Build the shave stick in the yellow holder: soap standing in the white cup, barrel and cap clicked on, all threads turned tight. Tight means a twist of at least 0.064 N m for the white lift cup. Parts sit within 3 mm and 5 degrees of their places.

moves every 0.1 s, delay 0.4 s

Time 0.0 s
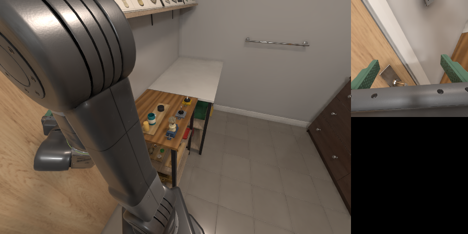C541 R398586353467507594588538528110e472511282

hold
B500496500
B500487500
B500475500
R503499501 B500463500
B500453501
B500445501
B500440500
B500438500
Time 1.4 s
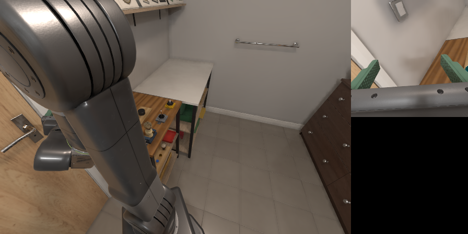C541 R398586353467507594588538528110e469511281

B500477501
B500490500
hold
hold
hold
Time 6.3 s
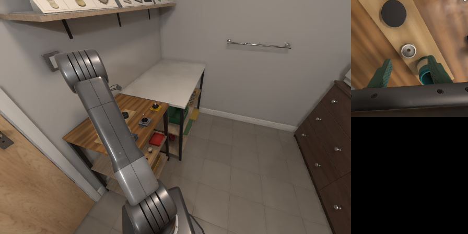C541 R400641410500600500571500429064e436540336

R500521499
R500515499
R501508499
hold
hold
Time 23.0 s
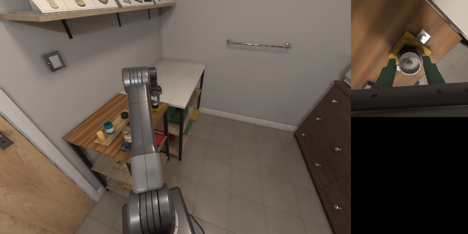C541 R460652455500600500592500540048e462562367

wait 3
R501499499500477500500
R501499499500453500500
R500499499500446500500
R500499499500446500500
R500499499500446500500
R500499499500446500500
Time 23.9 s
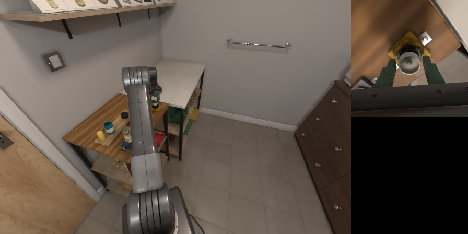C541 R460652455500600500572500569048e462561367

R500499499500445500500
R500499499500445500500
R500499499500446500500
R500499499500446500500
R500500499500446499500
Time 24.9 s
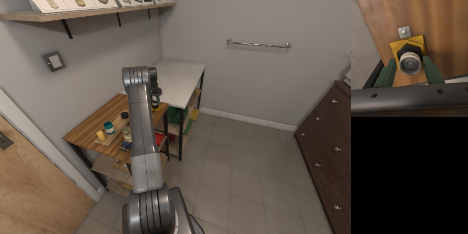C541 R460652455500600500408500538048e462561367

R500499499500445500500
R500499499500446500500
R500499499500446499500
R500499499500446499500
R500499499500446500500
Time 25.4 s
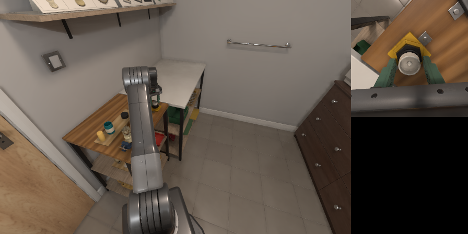C541 R460652455500600500421500439048e462562367

R500499500500446500500
R500499499500446500500
R500500499500445500500
R500499499500445500500
R500499499500446500500
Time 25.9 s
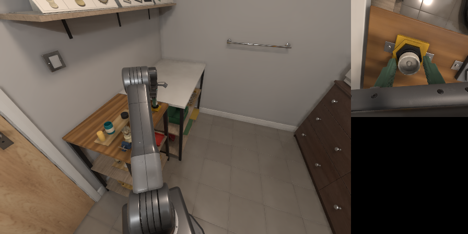C541 R460652455500600500513500401048e462562367

R500499499500446500500
R500499499500450500500
R500499499500469500500
hold
hold
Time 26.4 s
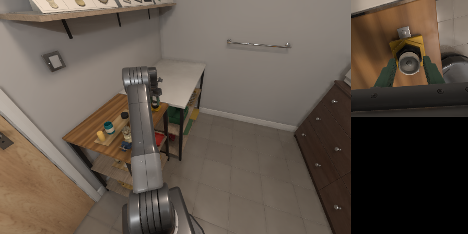C541 R460652455500600500592500462048e462562367

R500499499500500500484
hold
hold
hold
hold
hold
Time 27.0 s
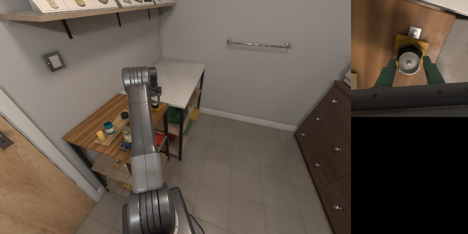C541 R460652455500600500600500499048e462562367

R500499499500504500492
R500499499500523500500
R500499499501544500500
R500500499501553500500
R500500499500554500500
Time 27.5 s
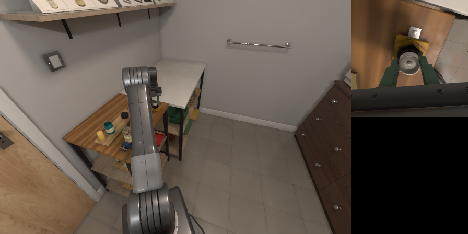C541 R460652455500600500600500497037e462562367

R500500499500554500500
R500500499500554500500
R500500499500554500500
R500500499500554500500
R500500499500554500500
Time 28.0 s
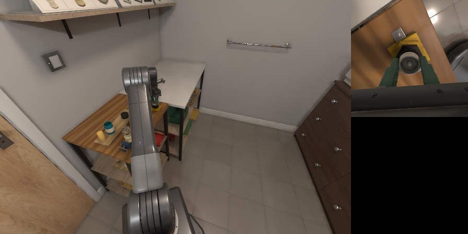C541 R460652455500600500555500417037e462562367

R500499499500555500500
R500499499500555500500
R500500499500554500500
R501500499500554500500
R500500499500554500500
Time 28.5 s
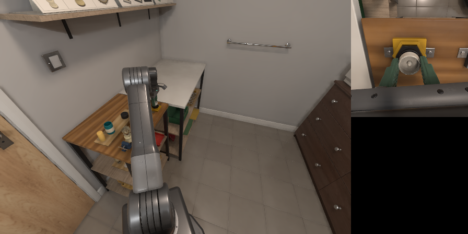C541 R460652455500600500465500406037e462562367

R500499499500554499500
R500499499500554499500
R500500499500555500500
R500500499500555500500
R500500498500554500500
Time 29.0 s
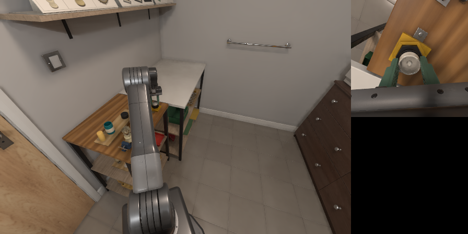C541 R460652455500600500401500483037e462562367

R500500498500554500500
R500500499500554500500
R500500499500554500500
R500500499500554500500
R500500499501555500500
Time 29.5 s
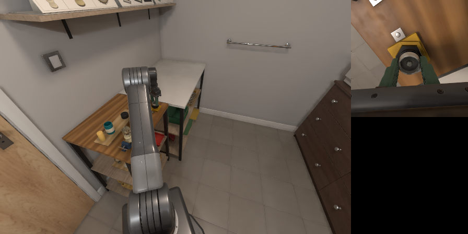C541 R460652455500600500436500577037e462562367

R500500499501555500500
R500500499500554500500
R500499499500554500500
R500499499500550500511
R500499499500531500500
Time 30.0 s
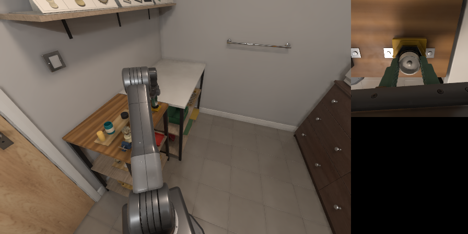C541 R460653455500600500535500594037e462562367

R500499499500511500500
hold
hold
hold
R500499499501476500500
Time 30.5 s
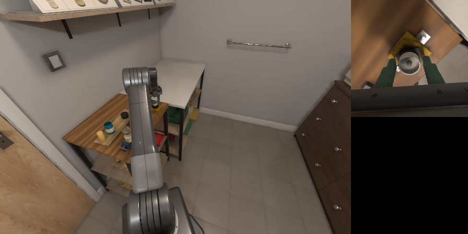C541 R460653455500600499592500540048e462562368

R500499499500453500500
R500499499500446500500
R500500499500446500500
R500499499500446500500
R500499499500446500500
R500499499500446500500
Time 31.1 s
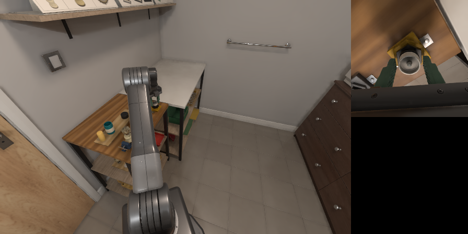C541 R460653455500600500572500569048e462562367

R500499499500446500500
R500499499500446500500
R500499499500445500500
R500499499499445500500
R500499499499446500500
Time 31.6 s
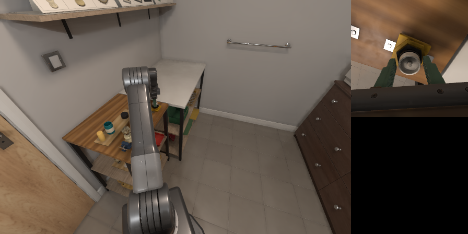C541 R460653455500600500477500597048e462562367

R500499499500446500500
R500499499500446500500
R500499499500446500500
R500499499500446500500
R500499499500446500500
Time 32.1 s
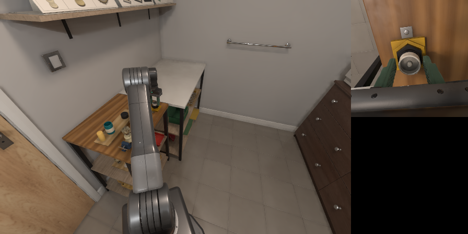C541 R460653455500600500402500518048e462562367

R500499499500445500500
R500499499500445500500
R500499499500446500500
R500499499500446500500
R500499499500446500500
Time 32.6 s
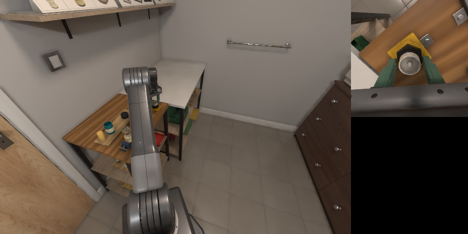C541 R460653455500600500435500424048e462562367

R500499499500446500500
R500500499500446500500
R500500499500446500500
R500499499500446500500
R499499499500445500500
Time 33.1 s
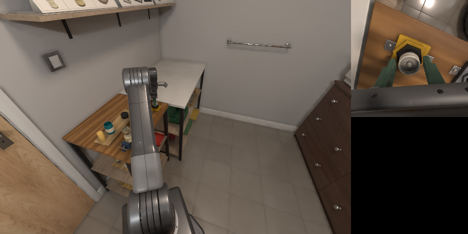C541 R460653455500600500523500403048e462562367

R499499499500449501500
R500499499500469501500
R501499499500490500500
hold
R500499499501500500484
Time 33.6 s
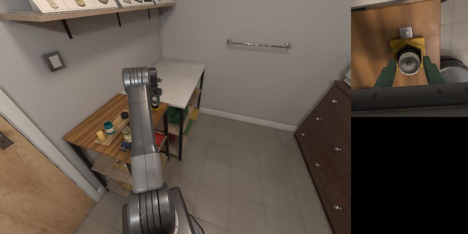C541 R460653455500600500596499472048e462562367

hold
hold
hold
hold
hold
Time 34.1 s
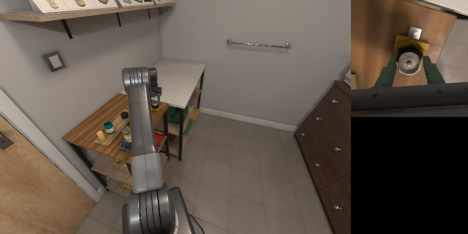C541 R460653455500600500600500500048e462562367

R500499499500504500492
R500499499500524500500
R500499499500544500500
R500499499500552500500
R500499499500554500500
R500500499500554500500
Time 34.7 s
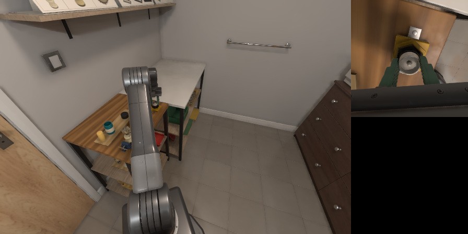C541 R460653455500600500600500497036e462562367

R500500499500554500500
R500499499500555500500
R500499499500555500500
R500500499500554500500
R500500499500554500500
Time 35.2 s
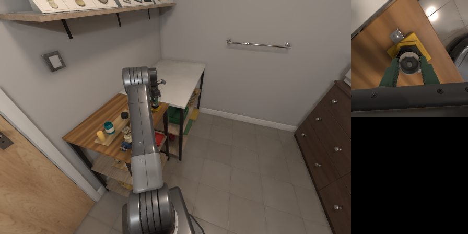C541 R460653455500600500555500417036e462562367

R500499499500554500500
R500499499500554500500
R500500499500554500500
R500500499500554500500
R500499499500555500500
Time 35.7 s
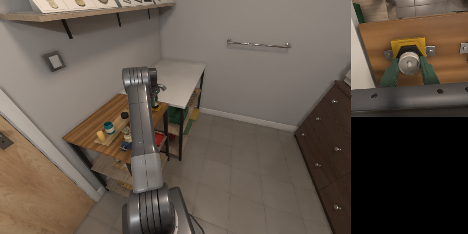C541 R460653455500600500455500411036e462562367

R500499499500555500500
R500499499500554500500
R500500499500554500500
R500500499500554500500
R500499499500554500500
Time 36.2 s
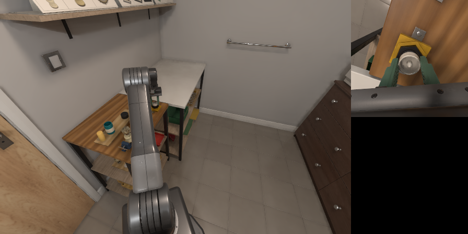C541 R460653455500600500400500494036e462562367

R500499499500554500500
R500500499501555500500
R500500499501555500500
R500499499500554500500
R500499499500554500500
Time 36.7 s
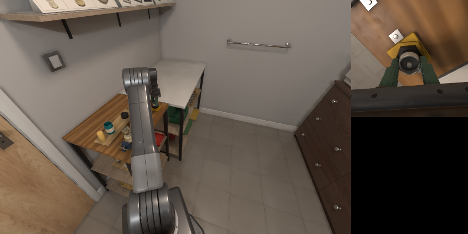C541 R460653455500600500445500583036e462563368

R500500499500554500500
R500500499500554500500
R500499499500551500512
R500499499500531500500
R500499499500510500500
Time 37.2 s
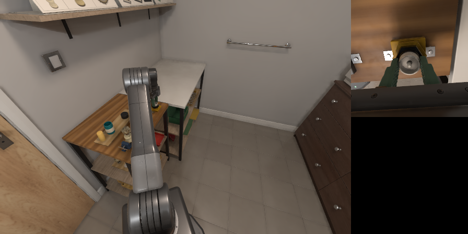C541 R460654455500600500545500590036e462563368

hold
hold
hold
R500499499501480500500
R500499499501459500500
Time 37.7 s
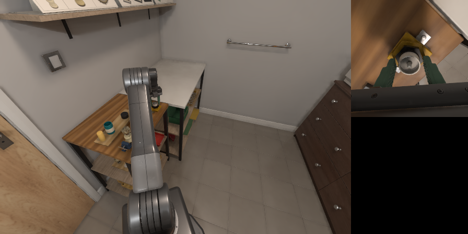C541 R460654455500600500592500540048e462563368

R500499499500453500500
R500499499500453500500
R500499499500452500500
R500499499500452500500
R500500499500453500500
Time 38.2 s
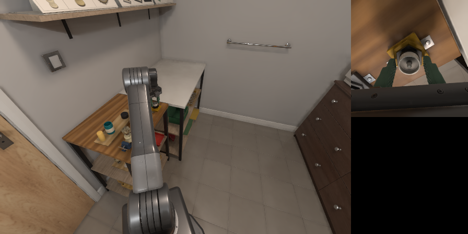C541 R460654455500600500569500573048e462562368

R500499499500453500500
R500499499500452500500
R500499499500452500500
R500499499500453500500
R500499499500453500500
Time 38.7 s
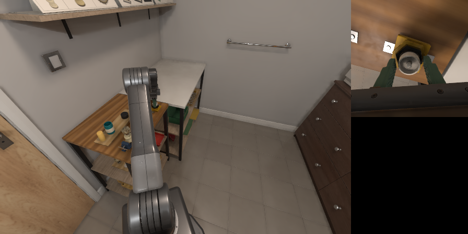C541 R460654455500600500484500599048e462562368

R500499499500452500500
R500499499500456500500
R500499499500473500500
hold
hold
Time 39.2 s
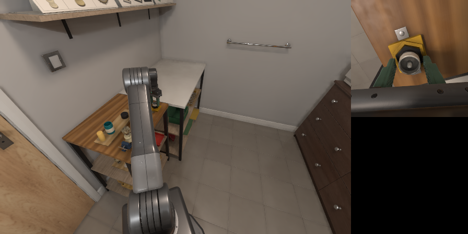C541 R460654455500600500412500547048e462562368

R500499499500500500485
hold
hold
hold
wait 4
R500500499500503500494
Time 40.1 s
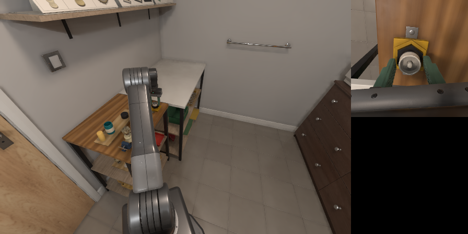C541 R460654455500600500401500516048e462563368

R500500499500519500500
R500500499501536500500
R500500499501544500500
R500500499500545500500
R500500499500545500500
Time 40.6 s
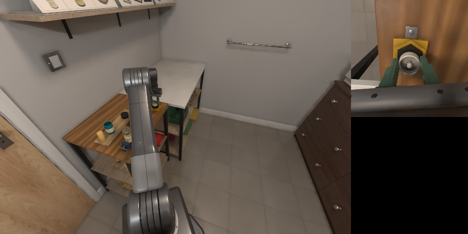C541 R460653455500600500402500522037e462563368

R500500499500545500500
R500500499500545500500
R500500499501545500500
R500500499501545500500
R500500499500544500500
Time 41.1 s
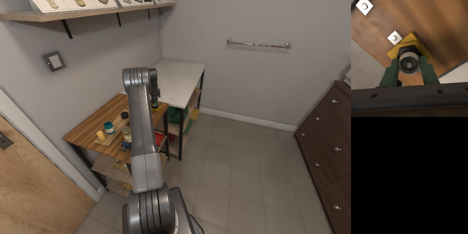C541 R460654455500600500451500587037e462563368

R500500499500542500500
R500500499500540499500
R500500499500534499500
R500500499500528500500
R500500499500516500500
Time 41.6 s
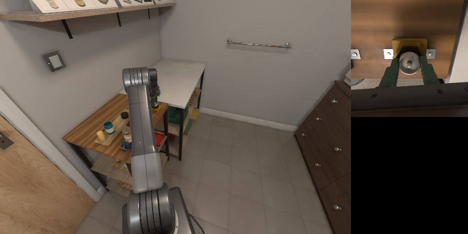C541 R460654455500600500533501594037e462563368

R500499499500506500500
hold
hold
R501499498500501500524
hold
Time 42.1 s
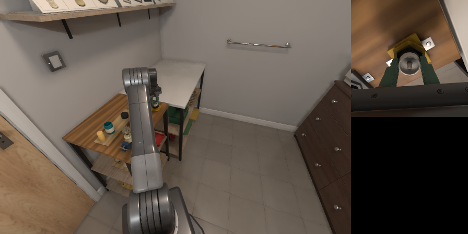C541 R460654455500600500572500569036e462563368

hold
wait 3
R499498499
R498488498501500502500
R496477496502499504500
R492472491504500509500
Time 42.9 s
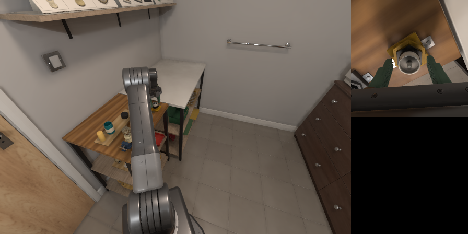C541 R461654455500600500573500568060e462562368

R486475486506500514500
R482480482508501517500
R479485478508501517500
R477490476509502516500
R476492474510504515500
